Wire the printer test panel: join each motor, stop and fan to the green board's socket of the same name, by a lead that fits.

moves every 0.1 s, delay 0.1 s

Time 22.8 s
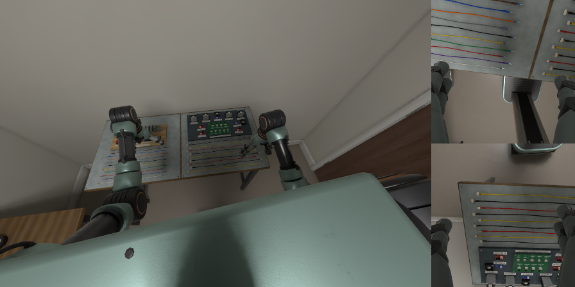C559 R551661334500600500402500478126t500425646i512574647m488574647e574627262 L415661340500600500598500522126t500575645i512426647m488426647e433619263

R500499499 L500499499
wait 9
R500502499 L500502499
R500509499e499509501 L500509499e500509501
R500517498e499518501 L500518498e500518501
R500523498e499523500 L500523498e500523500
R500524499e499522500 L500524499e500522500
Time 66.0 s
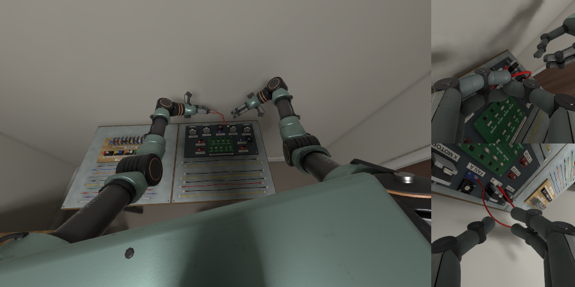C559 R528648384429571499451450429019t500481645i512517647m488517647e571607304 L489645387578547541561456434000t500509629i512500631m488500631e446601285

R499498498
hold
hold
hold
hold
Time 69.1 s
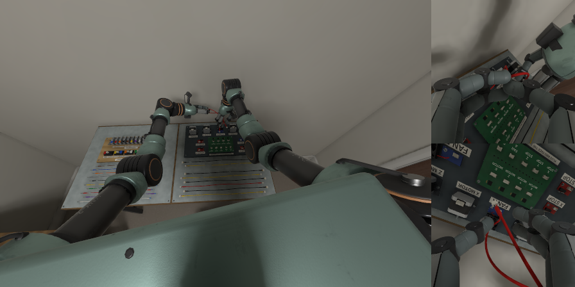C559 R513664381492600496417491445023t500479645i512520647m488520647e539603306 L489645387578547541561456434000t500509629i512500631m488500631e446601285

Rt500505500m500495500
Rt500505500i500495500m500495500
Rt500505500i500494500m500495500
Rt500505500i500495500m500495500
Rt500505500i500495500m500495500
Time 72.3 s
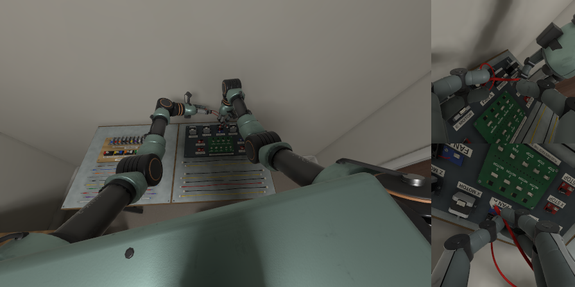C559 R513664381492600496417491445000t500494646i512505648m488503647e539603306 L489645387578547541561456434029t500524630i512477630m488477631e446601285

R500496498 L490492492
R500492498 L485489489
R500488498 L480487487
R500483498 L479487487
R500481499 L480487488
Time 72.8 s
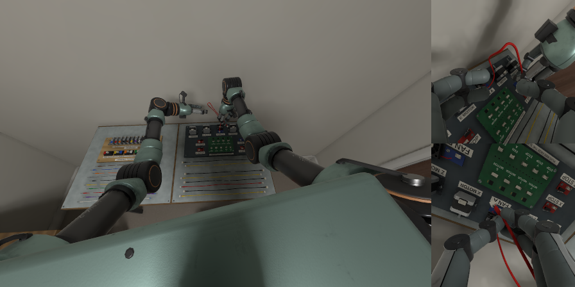C559 R513661381492600496417491445000t500494646i512505648m488503647e539604306 L483641384578547541561456434029t500524630i512477630m488477631e444606280

R500486499 L488491492
L495496496
hold
R501499499
hold
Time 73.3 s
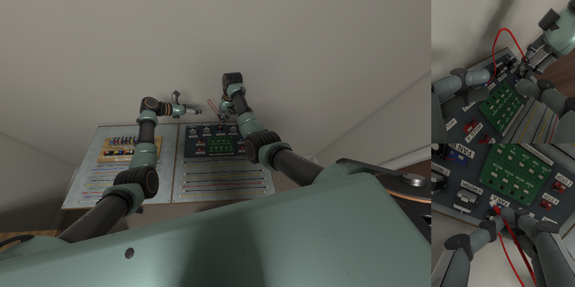C559 R513656381492600496417491445000t500494646i512505648m488503647e539603306 L478638381578547541561456434029t500524630i512477630m488477631e442609277

hold
R503506494503506503500 L495498494501500501500
R506514489506512506500 L490498490502500503500
R509517484507515507500 L488499486503500505500
R508513483507515508500 L488498485503501505500
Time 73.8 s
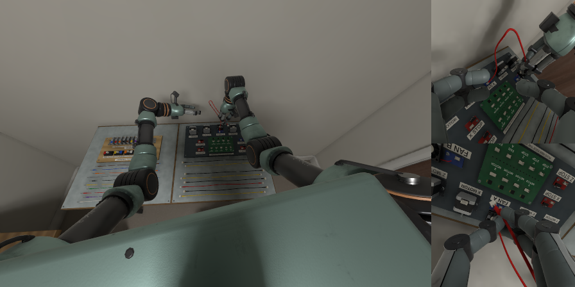C559 R515659379488599500413490452000t500494646i512505648m488503647e541608301 L476638379577548542562458434029t500524630i512477630m488477631e442611275

R509511481506514508500 L488498485503501505500
R508509479506514508500 L487499486503500505500
R507505478506514509500 L487499484503500506500
R507503475506514509500 L487498483503501506500
R506501474506513509500 L487497482503501506500
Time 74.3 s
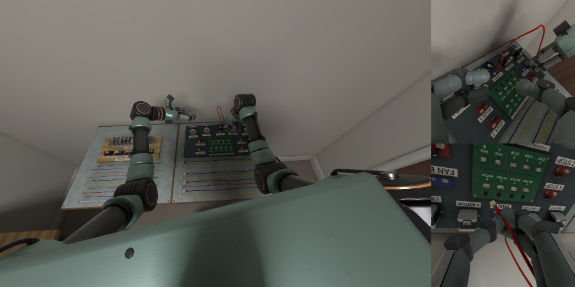C559 R518665371476596516405481474000t500494646i512505648m488503647e549622284 L469638372573553544565468431029t500524630i512477630m488477631e441616268

R505500475506512510500 L486498481503501506500
R503501479505511509500 L486498481503500506500
R500504482505511509500 L485498480503500507500
R498509488504510508500 L485498480503500507500
R497514494504509507500 L484498480503501507500
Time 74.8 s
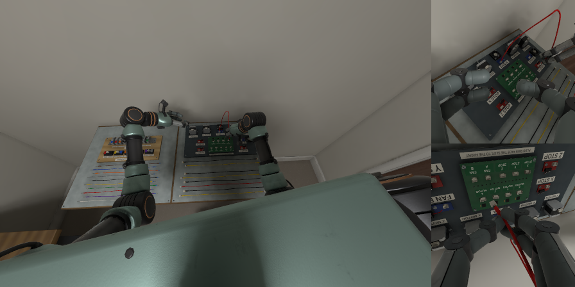C559 R520666360466589532406467492000t500494646i512505648m488503647e557628265 L461637364566559547568479429029t500524630i512477630m488477631e439621260

R497518499504508506500 L485498481503501507500
R497521501504508506500 L485498481503501507500
R497521502503507504500 L487498481503501506500
R498519500502505503500 L488498483502501505500
R499516499 L489498485502501505500
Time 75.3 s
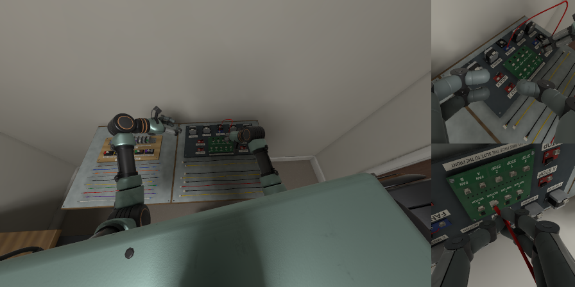C559 R518675360463582543410457503000t500494646i512505648m488503647e558630257 L454637354559564549569492428029t500524630i512477630m488477631e436625252

R500513499501501501500 L491498487502501504500
R501511500 L493498489502500504500
R501510499 L494498490502500503500
R501505499 L496499493501500502500
hold
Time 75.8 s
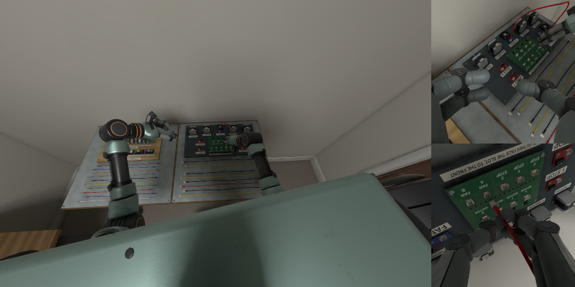C559 R518682360462581545411456505000t500494646i512505648m488503647e558630256 L449636348555566551568499427029t500524630i512477630m488477631e432626246

R500500499
hold
hold
hold
R500498500
L500499500
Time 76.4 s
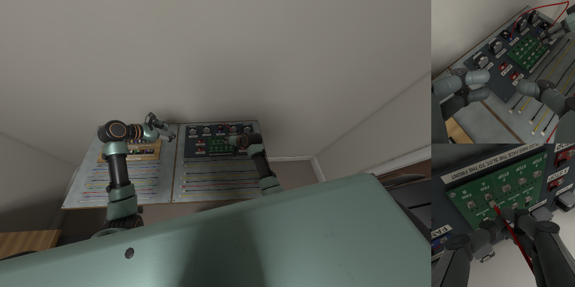C559 R518683360462581545410456505000t500494646i512505648m488503647e558630256 L448637347555567551568500427029t500524630i512477630m488477631e432626245

hold
hold
hold
R500503499500505501500
R500507498499508501500
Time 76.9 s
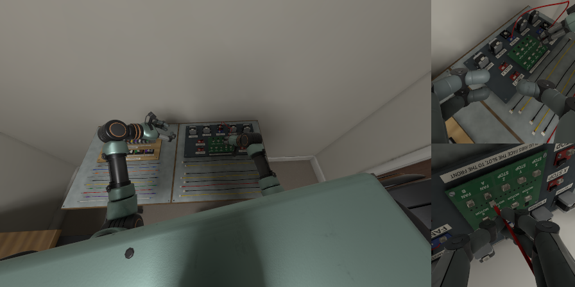C559 R518683360462581545410456505000t500494646i512505648m488503647e558630256 L448637348555567551568500427029t500524630i512477630m488477631e432626245

R500507497499507501500
R500505498500503500500
R501504499
R501503499
R501502499
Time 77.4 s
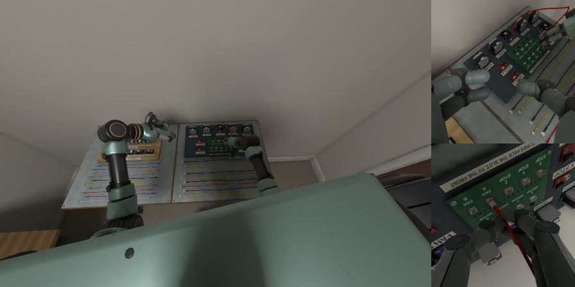C559 R518686360465581547412455513000t500494646i512505648m488503647e556630255 L448636348555566551568500427029t500524630i512477630m488477631e432626245

hold
Rt500506497
Rt500507497i500492497
Rt500509496i500490496m500495498
R501502499t500512494i500487494m500492496 L501499499
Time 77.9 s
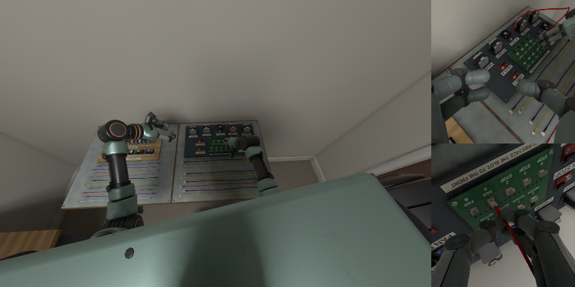C559 R518686360465581547412455513000t500494646i512505648m488503647e556630255 L448637348555566551568500427029t500524630i512477630m488477631e432626245

R501503499t500513494m500491496
R502504498t500513494i500486494
R502505498t500514493i500485493m500491495
R502506498t500514493m500490495
R501507498t500515492i500484493m500489495
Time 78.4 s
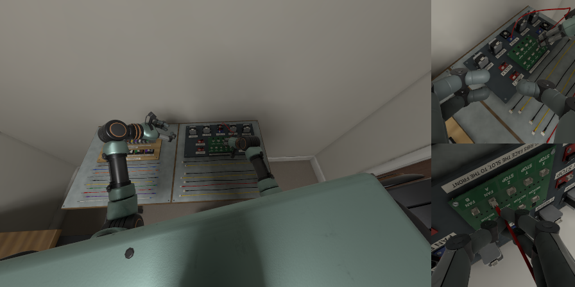C559 R519687361465581548412455513000t500496646i512505648m488502646e556630256 L448636348555566551568500427029t500524630i512477630m488477631e432626246

Rm500489495
R501505497t500516491i500483492m500488494
Ri500482492
hold
Rt500517490i500481491m500487493
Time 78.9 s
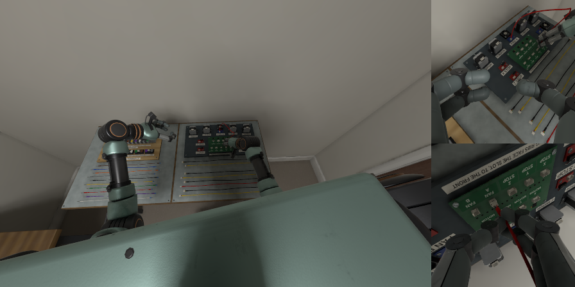C559 R519688361465581548412454512000t500497645i512505648m488501646e557630256 L448637348555566551568500427029t500524630i512477630m488477631e432626246

Rt500518490m500486493
Ri500480490
R501506497
R501508497
R502509496t500518490
R502508497
R502507497
R502507497
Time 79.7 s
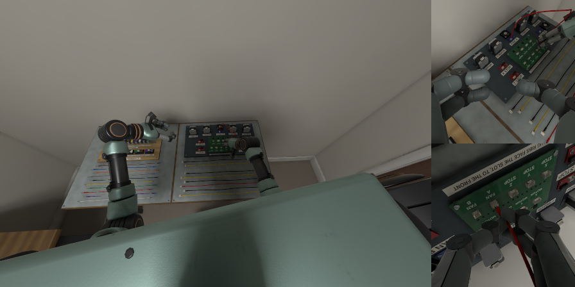C559 R519688361465580548412454512000t500498645i512505648m488501646e557630256 L448636348555566551568500427029t500524630i512477630m488477631e432626246

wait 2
R501503498t500515492i500482492m500488494
R500498498t500513493i500484493m500490495
R500496499t500511494i500485493m500491495
R500495499t500510495i500486494m500492496
R500495499t500507497i500489496m500495498
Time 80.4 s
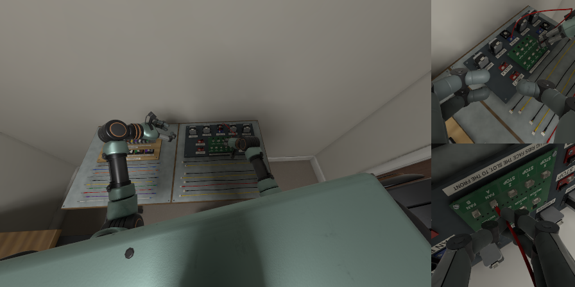C559 R518688360465581547412455513000t500498645i512505648m488502646e556630255 L448637348555567551568500427029t500524630i512477630m488477631e432626245

Rt500505498i500491497m500496499
Ri500492496
Ri500492496
R500499499m500495498
Ri500492496
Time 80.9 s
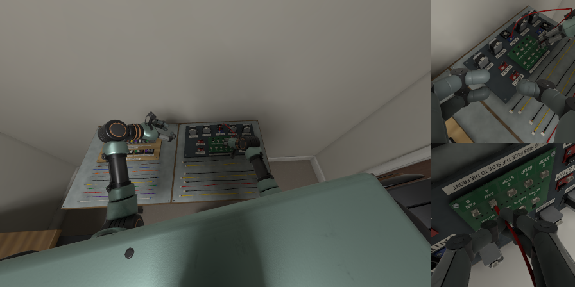C559 R518687360465581547412455513000t500496646i512504649m488502647e556630255 L448636348555567551568500427029t500524630i512477630m488477631e432626245

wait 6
Lt500501500m500501500
Rt500504497i500494496m500498498 Lt500492500i500505500m500505500
Rt500496499i500503498m500505499 Lt500491500
Rt500488500i500511499m500513500 Lt500496499m500505500
Rt500486500i500513499m500514500 Lt500498499i500505500m500505500
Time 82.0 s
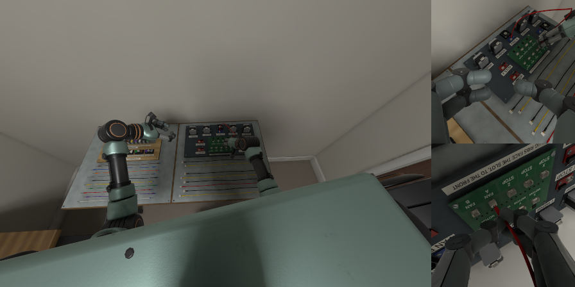C559 R518687360465581547412455513000t500496645i512504648m488503646e556630255 L448637348555567551568500427021t500519630i512480630m488480631e432626245

Rt500487500i500514499 Lt500499500i500505500m500505500
Rt500493500i500507499
Rt500498500i500503500 Lt500497500
Lt500499499i500502499m500502499
Lt500495497i500505498m500506498
Ri500499500 Lt500499499i500502499m500502499
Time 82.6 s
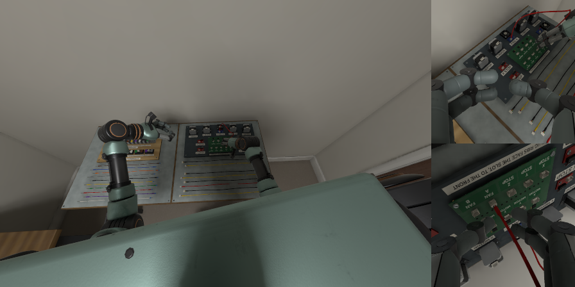C559 R518687360465581547412455513019t500481645i512518646m488517646e556630255 L448637348555567551568500427012t500515629i512486630m488486630e432626245

Lt500495498i500504499m500504499
Lt500501502i500498502m500497502
Lm500497501
Lm500497501
R499495497500499500500
R498489494500497500500 Lt500501500i500499500
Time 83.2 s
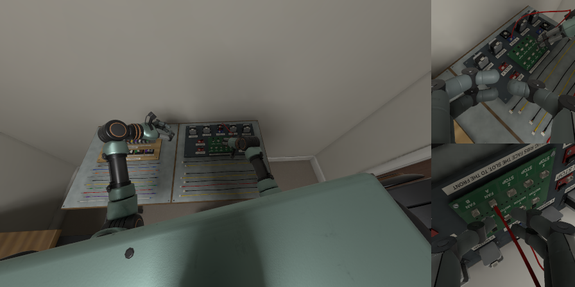C559 R518687360465581547412455513019t500481645i512517646m488517646e556630255 L448637348555567551568500427009t500514630i512488631m488487630e432626245

R498485492500495500500
R498485491500494500500
R498485491500494500500
R497484492500494500500
R498482493500493500500
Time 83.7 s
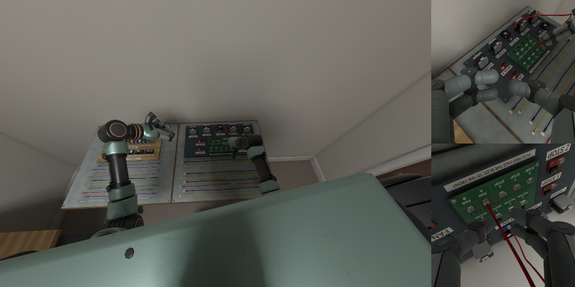C559 R517680356461581544411455505019t500481645i512517646m488517646e557630253 L448636348555566551568500427010t500514629i512487631m488487630e432626245

R498479494500492500500
R499476494500491501500
R499475495500490501500
R498479498500489500500 L499503498499500501500
R495485504499487498500 L497510496497500503500
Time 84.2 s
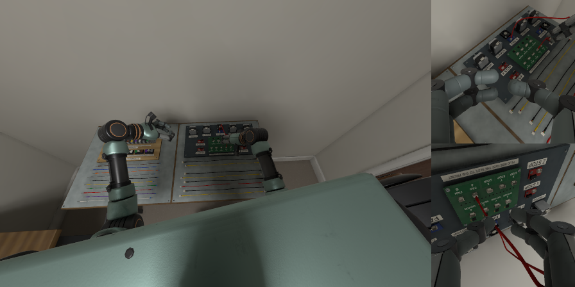C559 R516669353455581537411455491019t500481645i512517646m488517646e560630254 L448637348555567551568500427010t500514629i512487631m488487630e432626245

R493490512499485498500 L494517493495499505500
R491494518498484498500 L491523491494498507500
R490495522498483498500 L489527489493498509500
R490494524499483498500 L489528488492498509500
R491492524499482499500 L489528486492498509500
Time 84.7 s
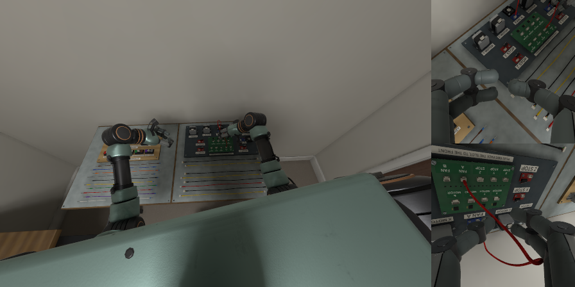C559 R511665361449584522416457468019t500481645i512517646m488517646e559628269 L444648344545577545570500429010t500514629i512487631m488487630e434627243

R491489524499482500500 L489528484492498509500
R491485522499483500500 L489526483491499509500
R491481521500483501500 L488525483491499509500
R491477520500482502500 L488525481491499509500
R493475517500482503500 L488524481491499509500
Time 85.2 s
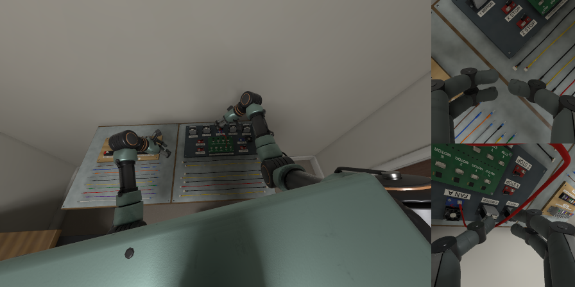C559 R506659373445583503430456443019t500481645i512517646m488517646e554619291 L438663335531589533572501430010t500514629i512487631m488487630e436628240

R493472516500482503500 L489522480491499509500
R493469514500482504500 L489522479491499509500
R493467512501483505500 L489520479491499509500
R494464510501483506500 L489519478491500509500
R495461508501483506500 L489517478491500509500
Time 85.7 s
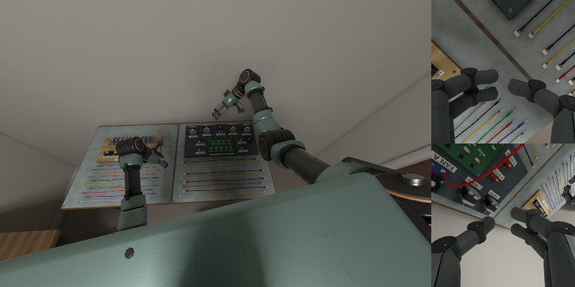C559 R502644380441579485455452424019t500481645i512517646m488517646e551604309 L431675325516597518573501431010t500514629i512487631m488487630e439629237

R495460506501484507500 L489517477491500508500
R495458503501484508500 L490516477490500508500
R496458501501484508500 L490514478491500508500
R498467500501488506500 L493509484493500506500
R499482499501494503500 L497504491
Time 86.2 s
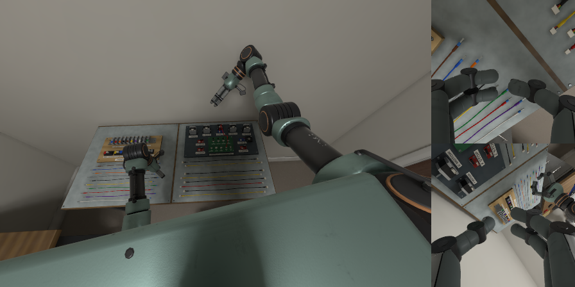C559 R500623383438572469485450415019t500481645i512517646m488517646e549586321 L426683314502600502573500431010t500514629i512487631m488487630e442629235

L499500497
hold
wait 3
R500500497
hold
hold
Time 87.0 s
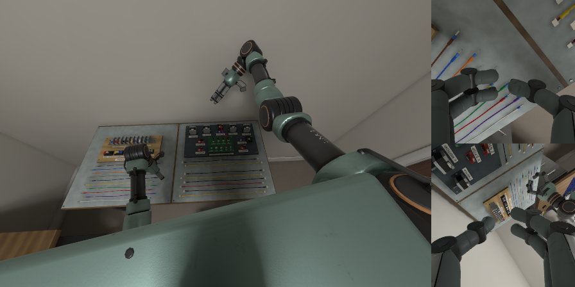C559 R500621383438571467488450414019t500481645i512517646m488517646e548582323 L425684312501600500573499431010t500514629i512487631m488487630e442629234

hold
B499500497
B498500489
B496499477
B494498464
